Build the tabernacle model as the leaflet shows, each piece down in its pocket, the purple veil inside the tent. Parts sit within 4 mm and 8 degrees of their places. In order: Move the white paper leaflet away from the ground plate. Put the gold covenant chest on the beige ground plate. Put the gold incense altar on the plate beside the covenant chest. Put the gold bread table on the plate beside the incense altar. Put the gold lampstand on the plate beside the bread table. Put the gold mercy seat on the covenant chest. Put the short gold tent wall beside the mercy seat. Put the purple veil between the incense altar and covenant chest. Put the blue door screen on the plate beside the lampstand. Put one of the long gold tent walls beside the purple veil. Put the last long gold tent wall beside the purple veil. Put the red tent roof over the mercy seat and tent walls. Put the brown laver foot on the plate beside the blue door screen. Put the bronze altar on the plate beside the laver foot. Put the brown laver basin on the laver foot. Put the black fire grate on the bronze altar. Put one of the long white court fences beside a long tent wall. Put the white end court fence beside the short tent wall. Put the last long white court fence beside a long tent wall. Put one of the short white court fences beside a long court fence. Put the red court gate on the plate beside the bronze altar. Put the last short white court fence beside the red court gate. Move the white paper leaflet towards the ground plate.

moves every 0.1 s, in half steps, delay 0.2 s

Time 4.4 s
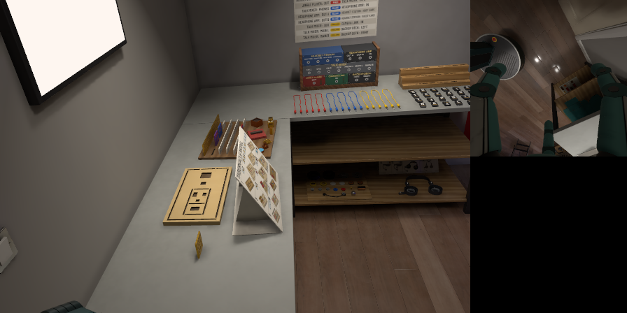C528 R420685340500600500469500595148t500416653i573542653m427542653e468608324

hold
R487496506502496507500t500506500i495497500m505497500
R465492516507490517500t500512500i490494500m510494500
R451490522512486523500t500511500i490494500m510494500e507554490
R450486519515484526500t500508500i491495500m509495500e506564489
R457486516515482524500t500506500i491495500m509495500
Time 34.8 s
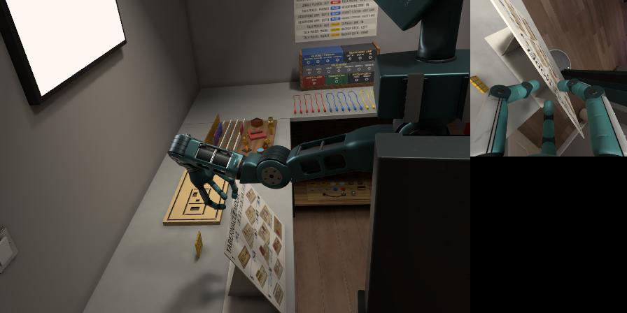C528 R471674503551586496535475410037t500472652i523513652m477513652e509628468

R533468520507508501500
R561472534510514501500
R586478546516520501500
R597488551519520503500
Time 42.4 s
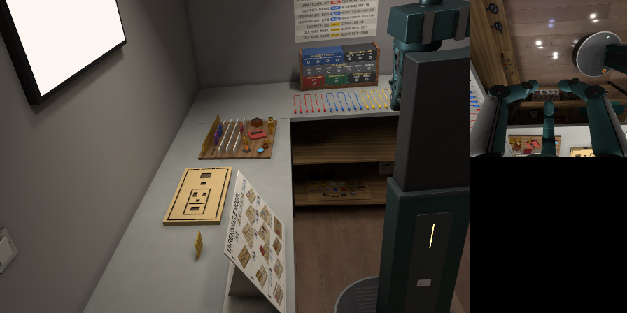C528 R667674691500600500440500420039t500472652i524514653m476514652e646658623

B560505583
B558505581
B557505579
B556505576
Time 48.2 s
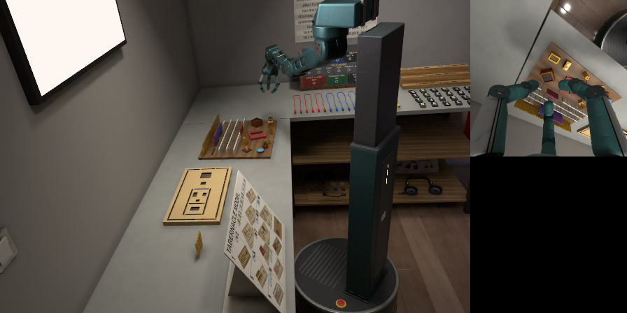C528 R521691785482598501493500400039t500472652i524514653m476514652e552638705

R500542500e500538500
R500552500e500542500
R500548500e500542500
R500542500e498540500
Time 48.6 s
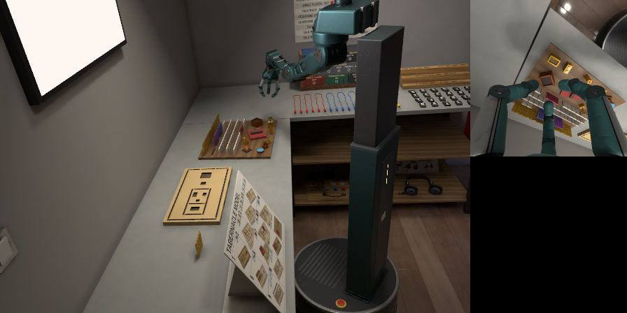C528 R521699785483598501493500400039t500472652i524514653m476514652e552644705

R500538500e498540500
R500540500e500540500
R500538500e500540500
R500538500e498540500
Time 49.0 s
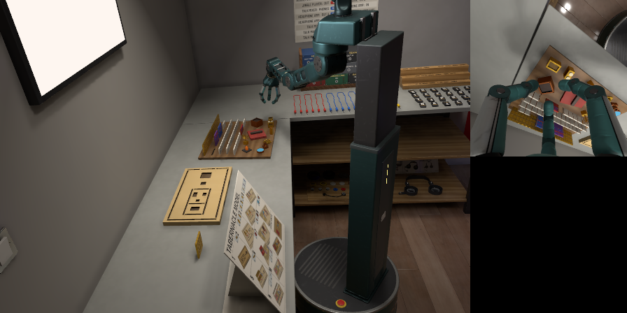C528 R521708785483598501493500400039t500472652i524514653m476514652e552653705

R500538500e498540500
R500540500e498540500
R500540500e498542500
R500540500e500542500
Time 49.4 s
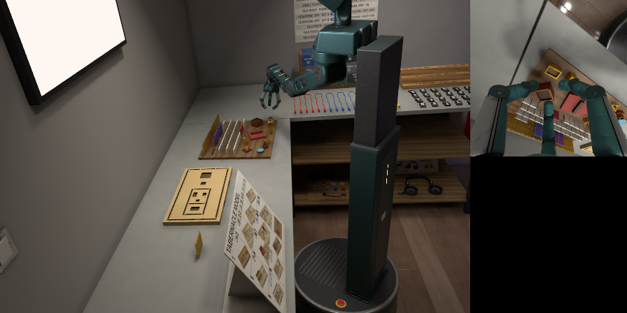C528 R521717785483598501493500400039t500472652i524514653m476514652e552662705

R500542500e500542500
R500536500e498542500
R500526500e498538500
hold
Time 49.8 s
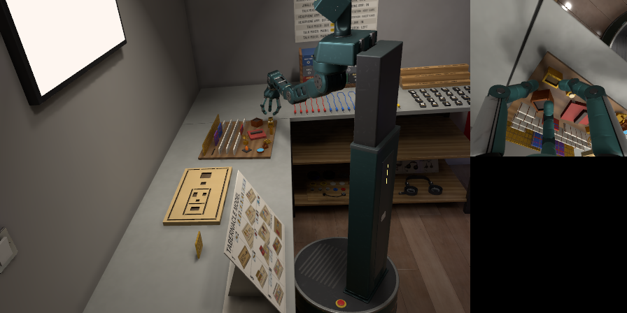C528 R521726785483598501493500400039t500472652i524514653m476514652e552671705

hold
hold
hold
hold
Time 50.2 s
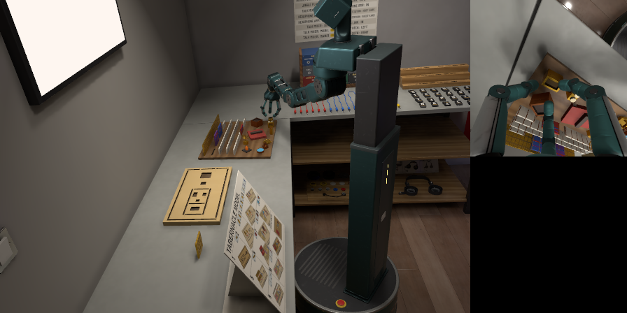C528 R521728785483598501493500400039t500472652i524514653m476514652e552676705

R500510498
R500518498500500498500
R502524498
R500524498
R500524500
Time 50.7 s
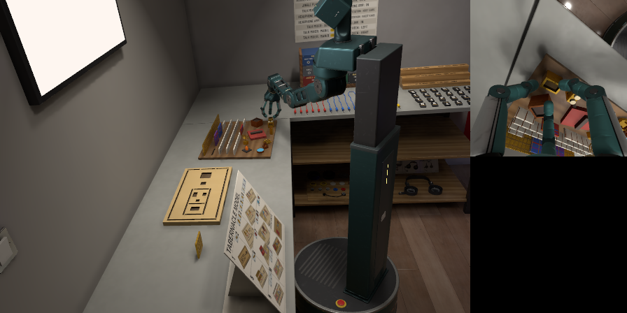C528 R521730785483599501493500400039t500472652i524514653m476514652e552676705

R500518500
R500512500
R500508500
R500504500
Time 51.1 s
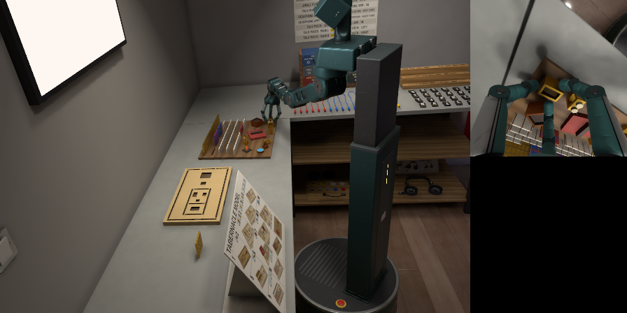C528 R521735785483599501493500400039t500472652i524514653m476514652e551676705

hold
hold
Rt500505500i495497500m504497500
hold
Rt500505500i495497500m504497500
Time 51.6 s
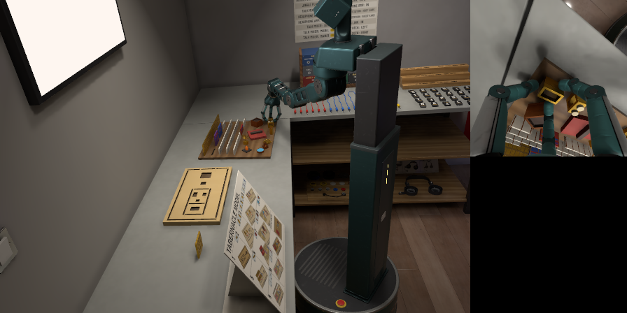C528 R521736785483599501493500400039t500472652i524514653m476514652e551676704

Rt500505500i495497500m505497500
Rt500502499i496498498m503498498
Rt500506497i490494495m509495495
Rt500511495i484491492m515491492
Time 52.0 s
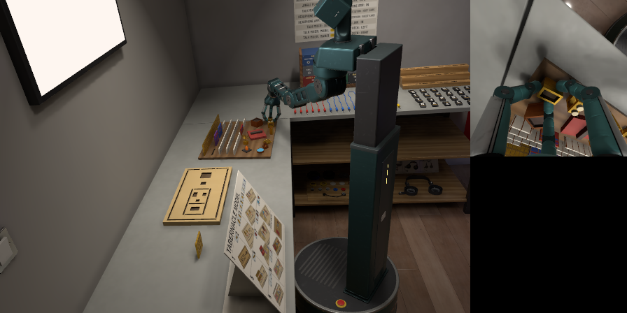C528 R521736785483599501493500400030t500477653i520511654m480512653e551676704

Rt500512495i483490491m516491492
hold
hold
R500492500
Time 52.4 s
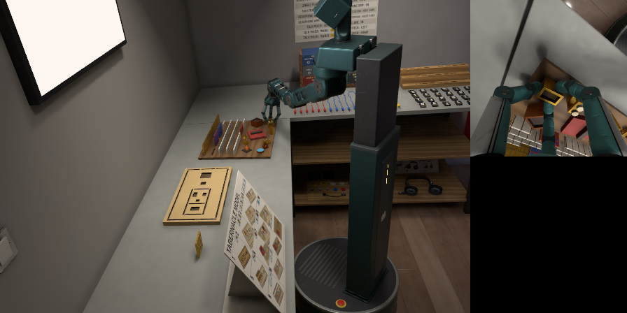C528 R521736785483599501493500400027t500479652i519511652m481511652e551676704

R500486500
R500482500
R500482498
R500484500
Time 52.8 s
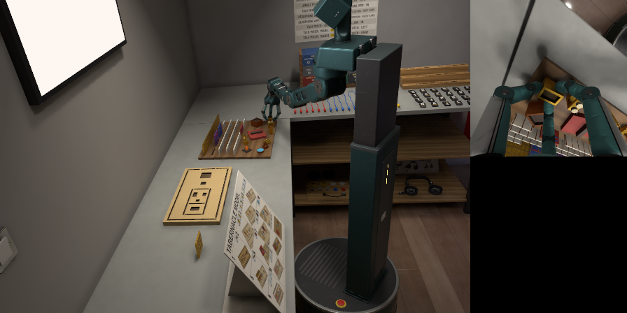C528 R521734785483599501493500400027t500479652i519511652m481511652e551676704

R500488500
hold
hold
hold
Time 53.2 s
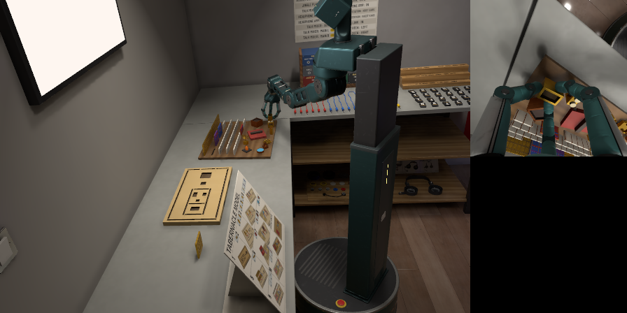C528 R521731785483599501493500400027t500479652i519511652m481511652e551676704

R500488498
R497476494500498500500
R487466479500494498500
R477462462498490498500
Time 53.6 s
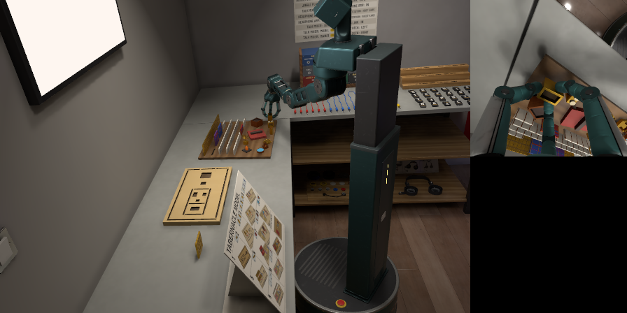C528 R521729785483599501493500400027t500479652i519511652m481511652e551677704

R464464438498486496500
R452468419498482496500
R447476410495480495500
R447482408495480495500
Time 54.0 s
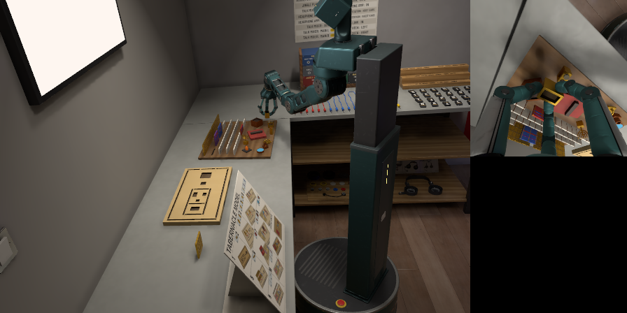C528 R515721775485599499502500400026t500479652i519511652m481511652e549682700

R448488405496480497500
R448492405496480497500
R448494403496480497500
R446496404498480496500
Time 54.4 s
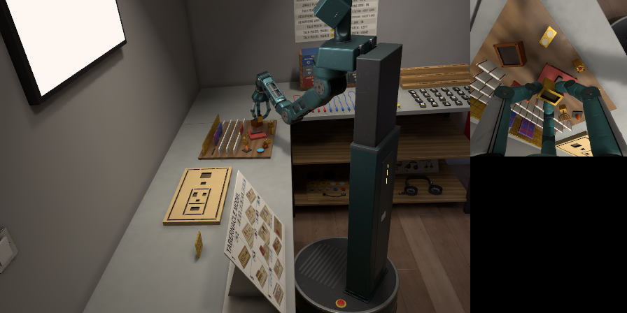C528 R504718755488599496516498401026t500479652i519511652m481511652e544690691

R448498403498478496500
R448498403498478496500
R450498405498478498500m515492493
R450498405496478498500
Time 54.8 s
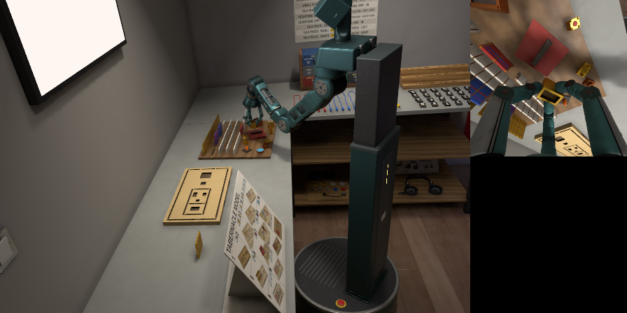C528 R493717734492599493532496405026t500479652i519511652m481511652e538696681

R450498403496478498500
R452500403498478498500
R452500403498478498500
R452500403498478500500
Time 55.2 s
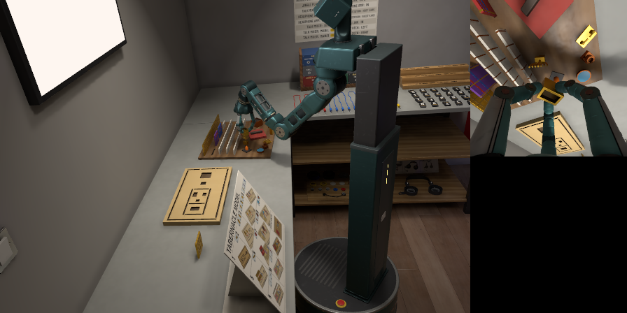C528 R482716713495599491547494412026t500479652i519511652m481511652e533700671

R452502403498476500500
R454502403500476500500
R454500403500476500500
R454500403498476500500
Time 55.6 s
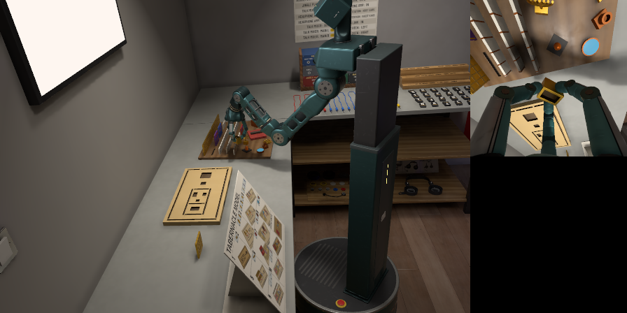C528 R472717692497599490561494421026t500479652i519511652m481511652e528702661

R454502403498476500500i483490490m515493493
R454502403498478502500
R454502401498478502500
R456502403500478502500
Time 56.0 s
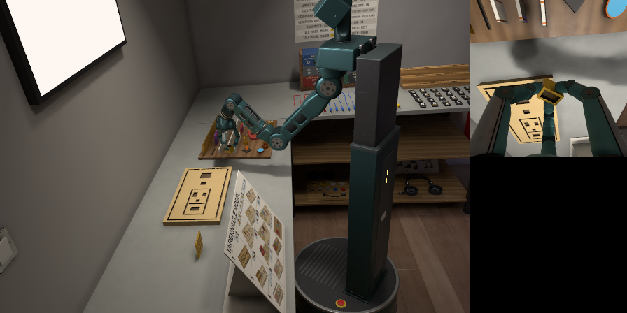C528 R462717670499599489574494433026t500479652i518511652m481511652e524702651

R456502403500478502500
R456504403500478502500
R456504403498478502500
R456504403498478502500
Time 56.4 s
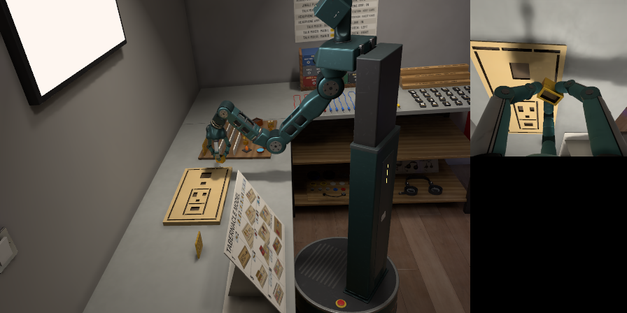C528 R452718649500599489584494447026t500479652i518511652m481511652e520700641

R458506400500478502500
R458506400500478502500t500511495i483491491m515493494
R460508402498480504500
R460508402498480504500
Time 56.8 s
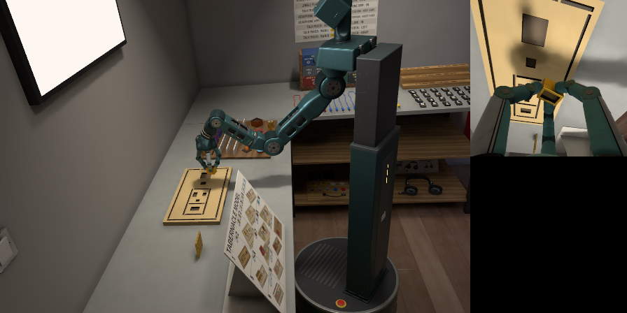C528 R443719627501599490592495462026t500479652i518511652m481511652e515696631

R460512402500480504500m515493493
R460516402500480504500
R460522402498480504500i483491491m515492493
R463528408498482504500
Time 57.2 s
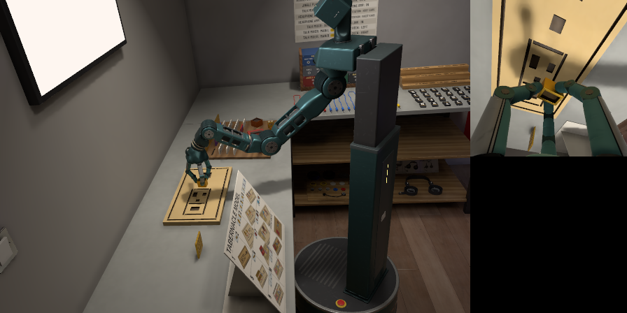C528 R434721606501599490597497476026t500479651i518511652m481511652e511690621

R472534431498486504500
R483534458498490504500
R492526481i483491491m515493493
R495516493i483491491m515493493
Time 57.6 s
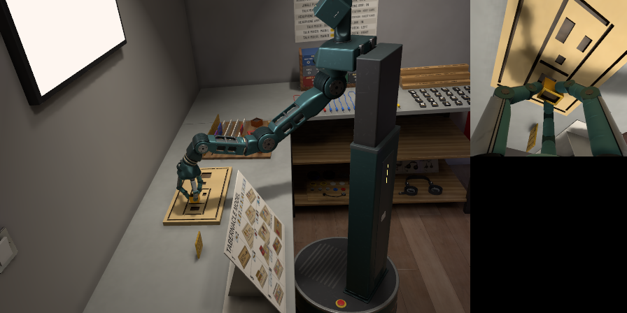C528 R427728588500599490599498489026t500479651i518511652m481511652e507681612

R498510500500500502500i483491491m515493493
Ri483491491m516493493
Ri483491491m516493493
Ri483491491m516493493
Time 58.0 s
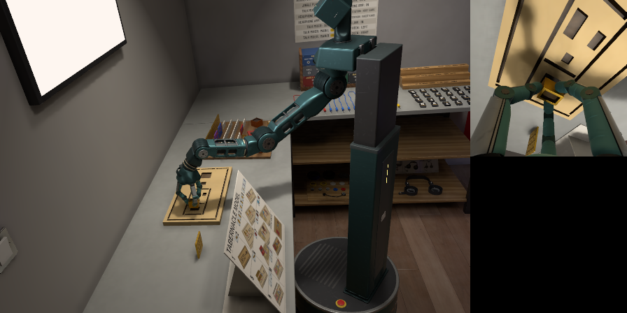C528 R426731586499599490599499490026t500479651i518511652m481511652e507680610

Ri483491491m516493493
R500500500i483491491m516493493
Ri483492491m516493492
Ri483492491m516493492
Ri483492491m516493493
Ri483492491m515493493
Ri483492491m515493493
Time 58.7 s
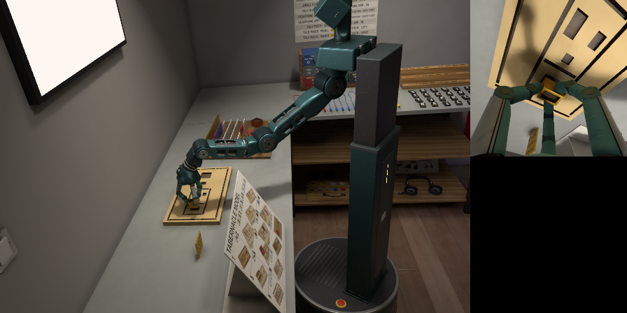C528 R426732586499599490599500490026t500479651i518511652m481511652e507681611

Ri483492491m515493493
Ri483492491m515493493
R500504502498500500500i483492491m515493493
R498508502i483492491m515493493
R498510502498500500500i483492491m515493493
R500508500i483492491m515493493
R502510500i483492491m515493493
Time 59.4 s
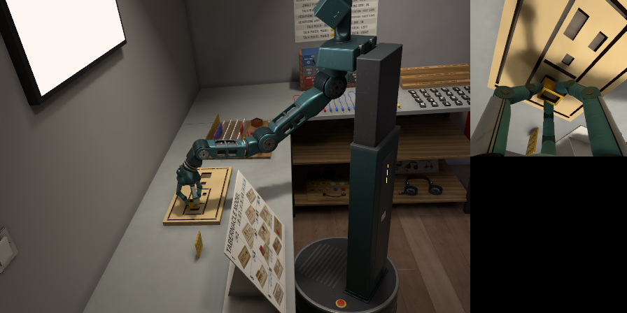C528 R426732587499599489599500490026t500479651i518511652m481511652e507681611

R502510500i483492491m516493493
R500510500i483492491m516493493
R500510500i483492491m516493493
R500510500i483492491m516493493
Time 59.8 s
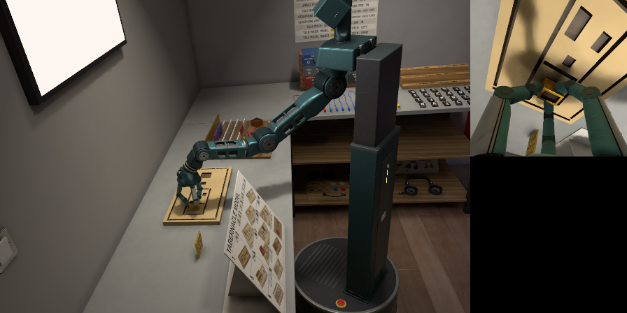C528 R426734587499599488599500490026t500479651i518511652m481511652e507681611

R500510502i483492491m516493493
Ri483492491m516493493
Ri483492491m516493493
Ri483492491m516493493
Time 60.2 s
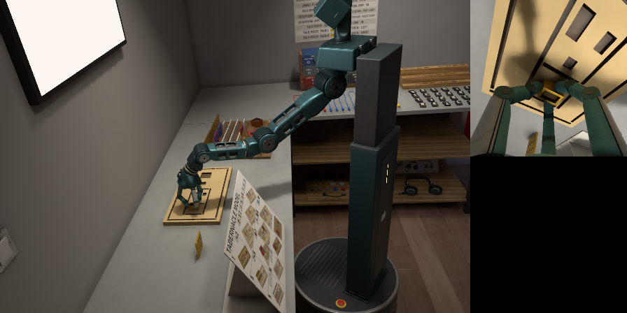C528 R426737587499599488599500490026t500479651i518511652m481511652e507682611

Ri483492491m516493493
Rt500508497i487494494m512495495
Rt500503499i495498498m504498498
R500502500t500499500i501500500m499500500
Rt500499500
Rt500498500i501501500m499501500
Rt500498500i502501500m498501500
Rt500497500i503501500m498501500
Rt500499500m498501500
Rt500499500
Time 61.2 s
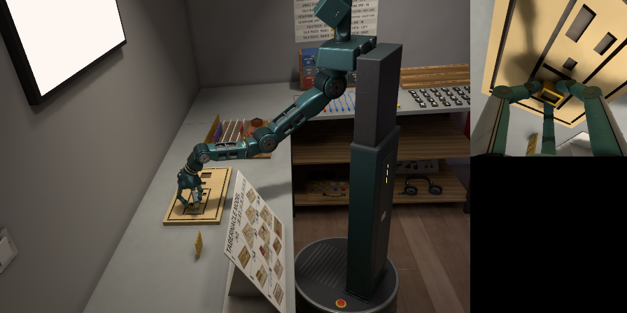C528 R426737587499599488599500490032t500476652i521512652m478513652e507682611

hold
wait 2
R500480500t500504500i497498500m504498500
R502460502500502500500
R505446511500504498500m504498500
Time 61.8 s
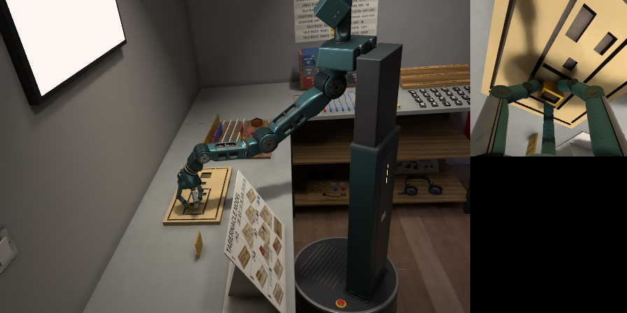C528 R426737587499599488599500490036t500475652i522513652m477514652e507682611

R513442525500510498500t500502499i495497498m504498498
R524442551502520498500t500500501i499500500m501499500
R538452578503528496500t500502500i496498499m504498499
R545464593503532494500t500506498i493496497m508496497
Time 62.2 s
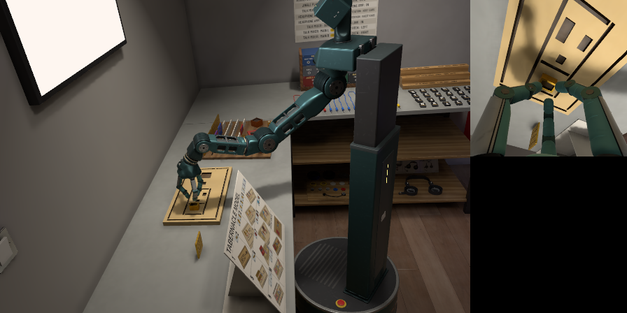C528 R428725591499599488599499484025t500479651i518510651m482511651e507682612

R550474597503532494500t500499500i501501501m499501501
R550482597503532494500t500497501
R550488599503532494500
R552490598503532496500
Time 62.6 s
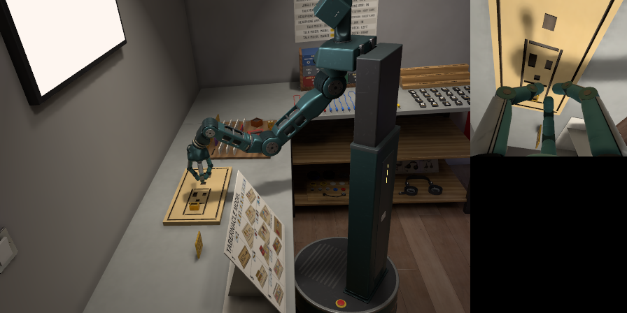C528 R438717610499600491592497462020t500480651i516509651m484509651e511690619

R554492598503532496500
R554494598503532496500
R552496599503532496500
R552496599503532496500
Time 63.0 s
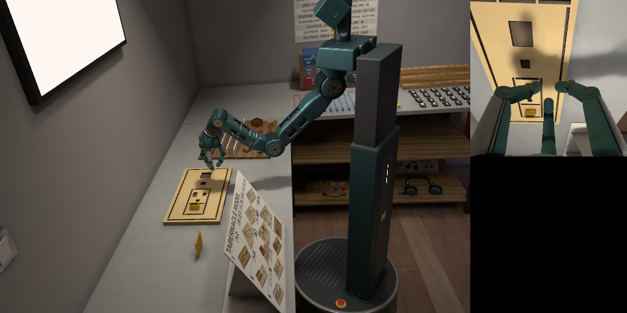C528 R449715631499600492580496441027t500478652i518511653m481511653e515696628

R554496598503532496500
R556496598502532496500
R556498596502532498500
R556498596504532498500
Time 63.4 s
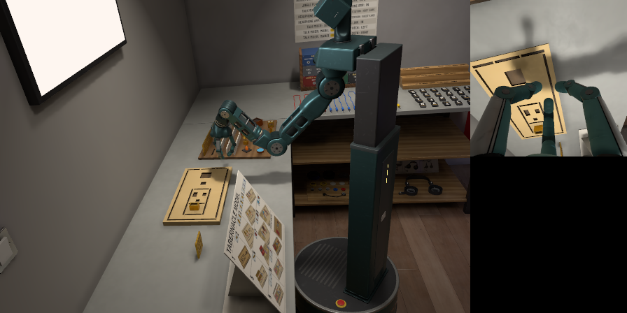C528 R461714652500600494564495423027t500478652i519511653m481511653e520700637

R556498596503532496500
R554500594504532498500
R556500594502532498500
R556498594502532498500
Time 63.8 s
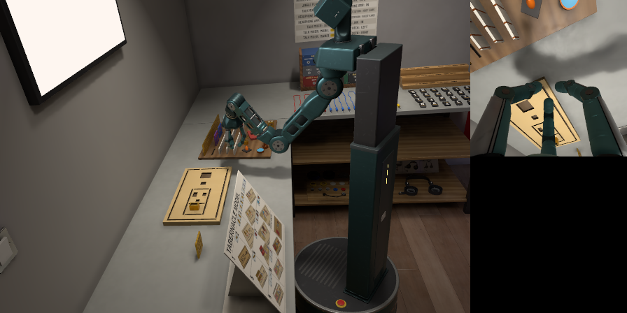C528 R473714673500600495543496410027t500478652i519511653m481511653e524703646

R558498596504532498500
R558500594504532498500
R557502592502532500500
R558502594502532500500
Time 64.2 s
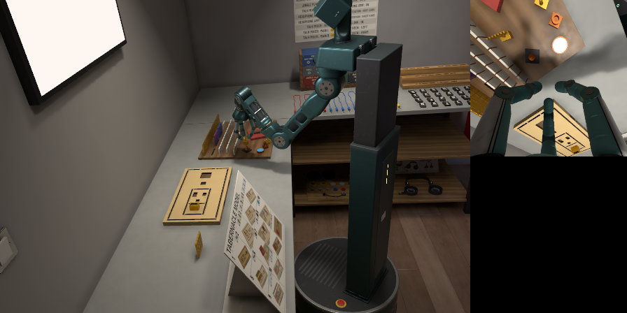C528 R485714694500600497520497402027t500478652i519511653m481511653e528703656

R558504594502532498500
R558504594504530498500
R559506592504530500500
R559510592502530500500
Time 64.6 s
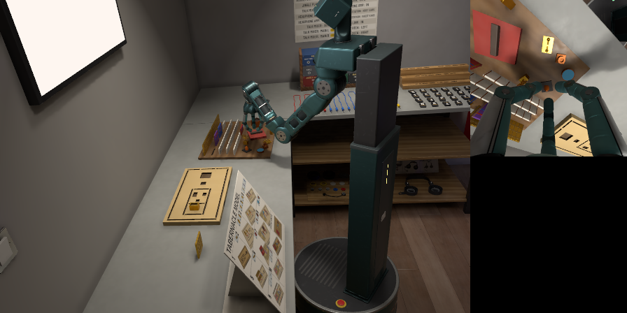C528 R498714714500600497496497400027t500478652i519511653m481511653e533702667

R559514592502528500500
R559520590504528500500
R554526584504526500500
R542530565502520500500
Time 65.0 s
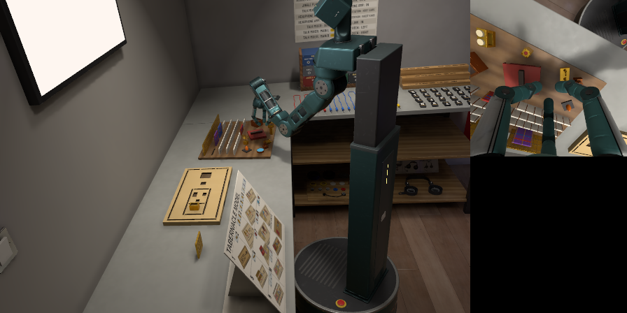C528 R511717734500600498475498403027t500478652i519511653m481511653e539700677

R527534541502514500500
R513526521
R505518507502502500500
hold
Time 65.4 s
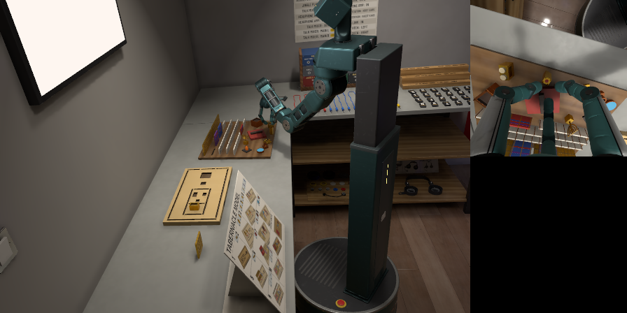C528 R519724747500600499462499408027t500478652i519511653m481511653e544698683

R500504500
hold
hold
R500500498
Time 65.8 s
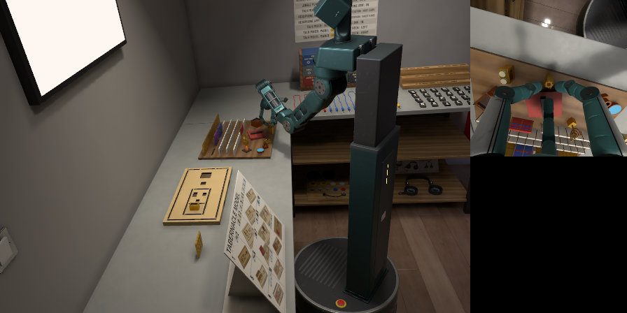C528 R519725747500600500461500408027t500478652i519511653m481511653e544699682

hold
hold
hold
R500510500
R500520498500500498500
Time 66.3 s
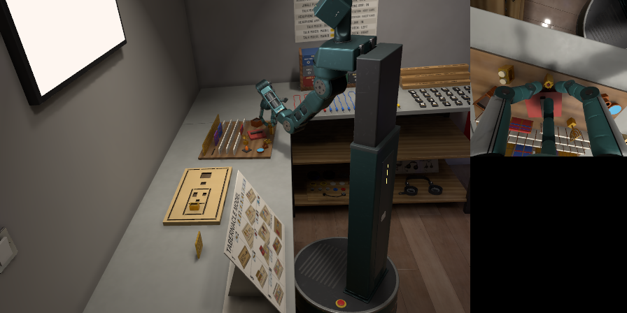C528 R519725747500600500461500408027t500478652i519511653m481511653e545699682

R500526498
R500530498
R500526500
R500522500
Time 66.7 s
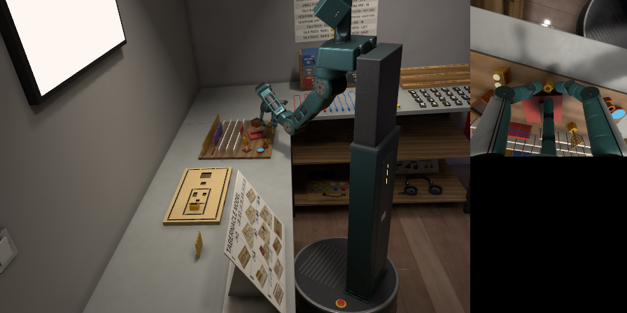C528 R519730747501600500461500408027t500478652i519511653m481511653e545700681

R500516500
R500510500
hold
hold
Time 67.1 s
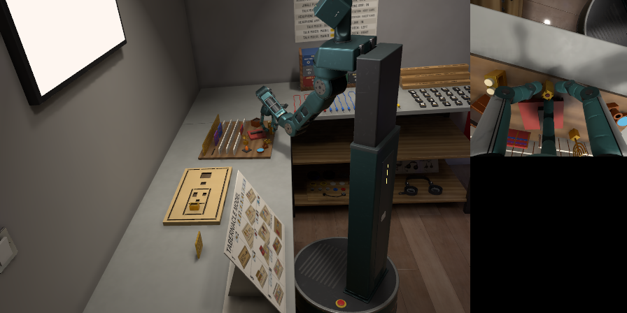C528 R519734747501600500461500408027t500478652i519511653m481511653e546701680

R500500500
hold
Rt500502500i497499500m503499500
Rt500505500i496497500m504497500
Ri495497500m505497500
Rt500505500i495497500m505497500
Rt500505500i495497500m505497500
